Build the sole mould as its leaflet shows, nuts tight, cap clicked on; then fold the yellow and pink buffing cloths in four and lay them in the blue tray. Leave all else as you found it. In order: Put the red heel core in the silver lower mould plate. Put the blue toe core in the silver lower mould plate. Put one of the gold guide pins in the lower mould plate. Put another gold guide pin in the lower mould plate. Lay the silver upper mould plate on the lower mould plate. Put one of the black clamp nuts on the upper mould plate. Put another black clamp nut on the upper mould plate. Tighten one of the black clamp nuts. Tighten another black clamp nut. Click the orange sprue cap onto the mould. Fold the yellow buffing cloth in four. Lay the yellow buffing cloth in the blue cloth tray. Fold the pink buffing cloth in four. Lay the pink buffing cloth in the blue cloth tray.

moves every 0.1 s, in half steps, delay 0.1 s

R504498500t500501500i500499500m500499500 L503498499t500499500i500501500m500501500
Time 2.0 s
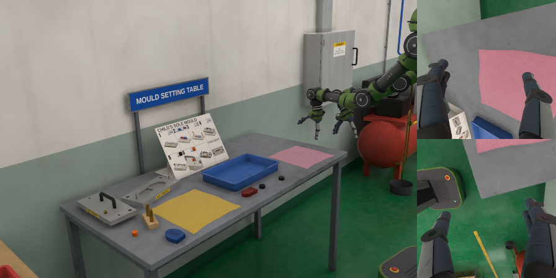C518 R699678816500600500443500582126t500425646i512574647m488574647e764599792 L646672830473588539550548428126t500575645i512426647m488426647e702610749

R500502500502502505500t500509500i500491500m500491500 L503494482499508502500t500491500i500509500m500509500
R492508503506502511500t500512500i500488500m500488500 L500490457499520504500t500488500i500512500m500512500
R484514507512506520500t500511500i500489500m500489500 L497484421498536506500t500489500i500511500m500511500
R477516510515506527500t500502500i500501500m500501500 L495480388497552507500t500489500i500511500m500511500
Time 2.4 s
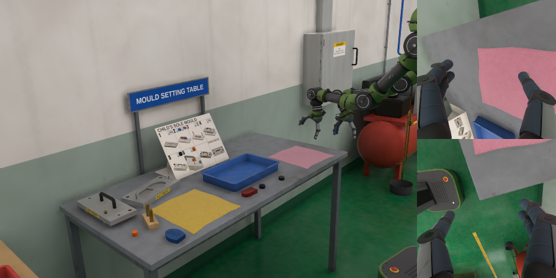C518 R697680817495600503445495583109t500436646i512562647m488562647e765602791 L646671825476588541542548423109t500564646i512437647m488437647e703614744

R486510499514518525500t500509501i500493501m500493501 L493482366494564510500t500494500i500502500m500502500
R507500477507532514500t500503500i500497500m500497500 L489492356487574510500t500491501i500507501m500507501
R537488455501554503500t500503499i500497499m500497499 L481506357474578505500t500498500i500503500m500503500
R561480438497574497500t500499499i500501499m500501499 L473518362459578495500t500497500
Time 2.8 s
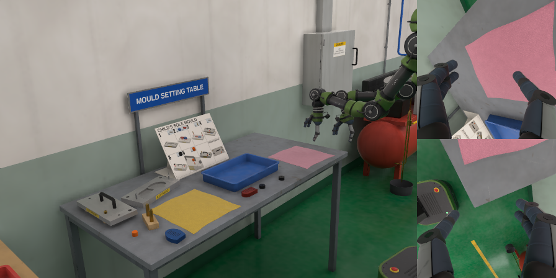C518 R697681815487599510460485590100t500441646i512559647m488559647e774611786 L644670802488589544506544411094t500555646i512444647m488444647e707623730

R582474436493588495500t500514501i500490501m500490501 L463524378451580493500i500503499m500503499
R596470441491596494500t500501500i500500499m500500499 L450524392454586497500t500493500i500505500m500505500
R600470454491598496500t500510501i500492501m500492501 L441522405460592503500t500479499i500516500m500516500
R599474466490600498500t500493499i500504499m500504499 L435520414464596509500t500494500i500505500m500505500
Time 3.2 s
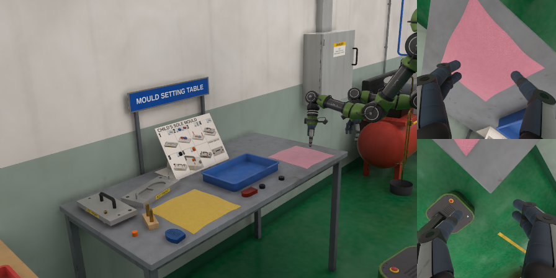C518 R710676805495599511509489599092t500447646i512555647m488555647e792625777 L636674783506598521463522410080t500548646i512451647m488451647e704622728

R592480480490600498500 L432522417471596514500t500506500i500497500m500497500
R582486494489600500500 L431524419476596516500t500512500
R573490501489600500500 L439526426483586517500
R568494503490600503500 L450522441489570517500t500503499
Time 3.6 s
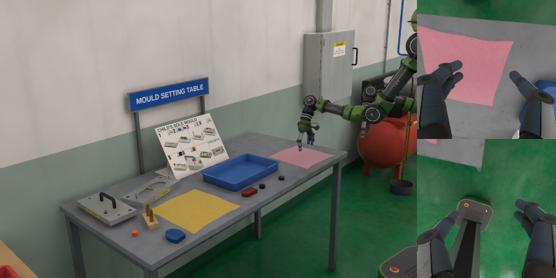C518 R724674803501600507562494578099t500441646i512558647m488558647e809631771 L625678769505600503420506440087t500553646i512448647m488448647e704624724

R563498504492598503500 L468514461493546512500
R559502502494596504500 L484506481497524507500
R551502501494584504500
R541504499496568505500
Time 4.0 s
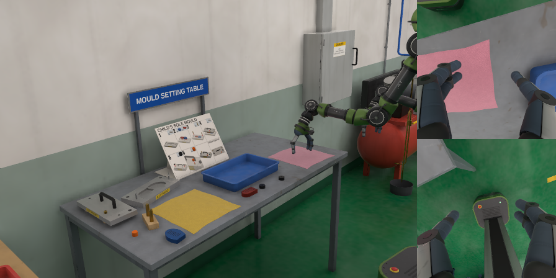C518 R734674803501600501594498535100t500441646i512558647m488558647e822634764 L621680764501600500410500457089t500554645i512448647m488448647e706626720

R528502500497546503500
R515502500499524502500
hold
hold
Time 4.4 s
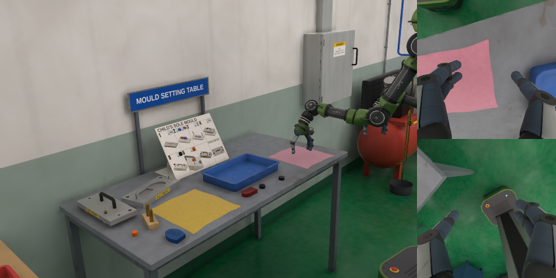C518 R737674803500600500599500515100t500441646i512558647m488558647e827634761 L620680764500600500410500457089t500554645i512448647m488448647e706626720

hold
L503498499
hold
hold
R505498498 L505496498
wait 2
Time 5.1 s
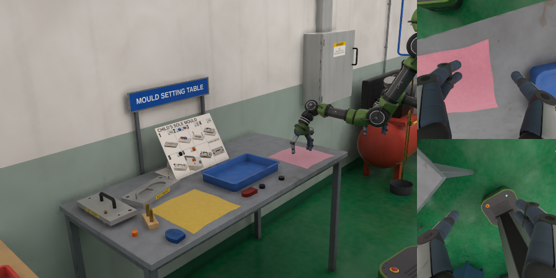C518 R737674803500600500599500515100t500441646i512558647m488558647e827634760 L621680764500600500410500457089t500554645i512448647m488448647e706626720

hold
hold
B501502501
B502506502
B505511505
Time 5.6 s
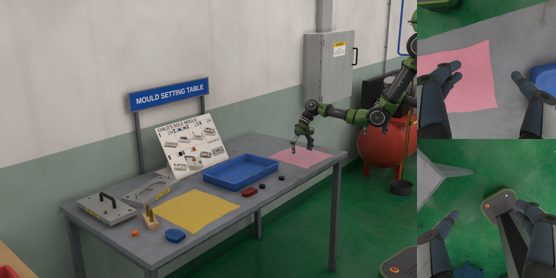C518 R737674803500600500599500516100t500441646i512558647m488558647e826634760 L620680764500600500410500457089t500554645i512448647m488448647e705626720

B507517507
B510523510
B512529512
B514535514
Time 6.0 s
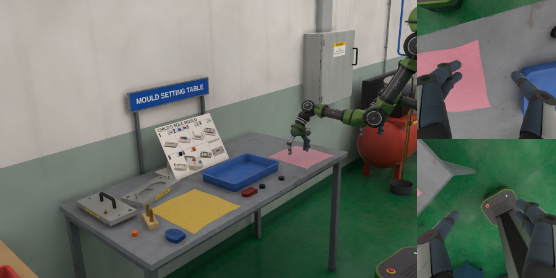C518 R724674799500600500598500518100t500441646i512558647m488558647e814634759 L609680757500600500411500455089t500554645i512448647m488448647e695626715

B516540516
B518544518
B519548520
L501500498 B521552522
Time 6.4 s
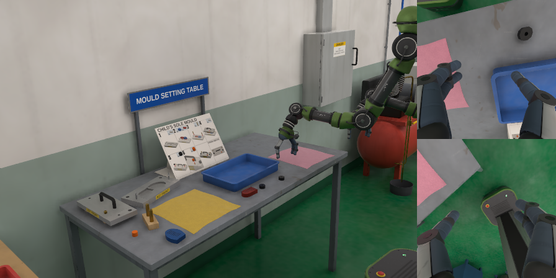C518 R704674792500600500597500523100t500441646i512558647m488558647e793634756 L590680744500600500413500451089t500554645i512448647m488448647e676626705

B522556524
B524559525
B524562525
B526564526
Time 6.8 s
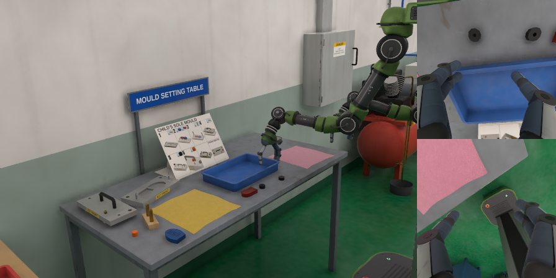C518 R673674779500600500596500530100t500441646i512558647m488558647e763634749 L563680724500600500417500445089t500554645i512448647m488448647e650626690

B526566528
B527568529
B527569528
B527569528
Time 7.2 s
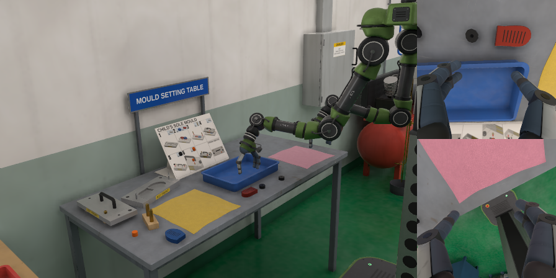C518 R633674759500600500592500538100t500441646i512558647m488558647e730634739 L529680694500600500422500437089t500554645i512448647m488448647e622626671

B527568528
B527568528
B526566528
B525565527
